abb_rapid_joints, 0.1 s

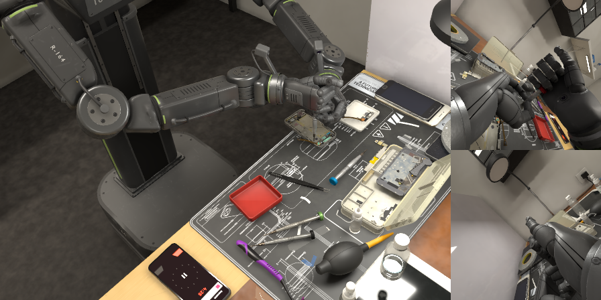R joints 46 5 -84 78 124 45 12, 555 180 161, 40 92 1, 91 -40 8, 0, tips 46 84 65, 19 39 48, 4 38 45, -11 35 39, -24 36 53. L joints 14 32 -30 78 143 -35 -22, 535 120 85, 3 -100 0, -100 -3 0, 0, tips 15 -30 90, 16 -45 91, 5 -37 53, -9 -35 47, -18 -35 43. Torso joints 706. Base. Camera 937 -415 763, -53 39 -75, 69 72 -11
T_ROB_R: MoveAbsJ [45.8,5.4,-84.4,77.8,123.7,45.4,11.6], vmax, fine, tool0;
T_ROB_R: g_MoveTo 0.0;
T_ROB_R: Set_thumb [45.6,84.4,65.4];
T_ROB_R: Set_index [18.8,39.2,47.5];
T_ROB_R: Set_middle [4.2,37.7,45.1];
T_ROB_R: Set_ring [-10.5,35.2,38.9];
T_ROB_R: Set_little [-23.5,36.3,53.4];
T_ROB_L: MoveAbsJ [14.0,32.0,-29.6,78.0,143.5,-35.3,-22.1], vmax, fine, tool0;
T_ROB_L: g_MoveTo 0.0;
T_ROB_L: Set_thumb [15.0,-29.7,89.9];
T_ROB_L: Set_index [15.7,-45.2,91.4];
T_ROB_L: Set_middle [5.2,-37.3,53.1];
T_ROB_L: Set_ring [-8.7,-34.8,47.3];
T_ROB_L: Set_little [-18.1,-34.8,43.0];
Set_torso [706.3];
Set_base [0.0,0.0,0.0];

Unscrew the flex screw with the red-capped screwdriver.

T_ROB_R: MoveAbsJ [45.8,5.3,-84.4,77.7,123.5,45.4,11.9], vmax, fine, tool0;
T_ROB_R: Set_index [18.9,40.8,46.6];
T_ROB_R: Set_middle [4.2,39.8,44.7];
T_ROB_R: Set_ring [-10.6,36.5,38.3];
T_ROB_R: Set_little [-23.9,37.1,53.2];
T_ROB_L: MoveAbsJ [7.5,29.7,-25.3,85.0,142.9,-23.8,-24.5], vmax, fine, tool0;
T_ROB_L: Set_thumb [15.4,-35.0,87.1];
T_ROB_L: Set_index [16.8,-39.3,88.0];
T_ROB_L: Set_middle [5.2,-36.8,53.7];
T_ROB_L: Set_ring [-8.4,-34.5,47.5];
T_ROB_L: Set_little [-17.8,-34.8,42.8];
Set_base [0.1,0.0,0.0];
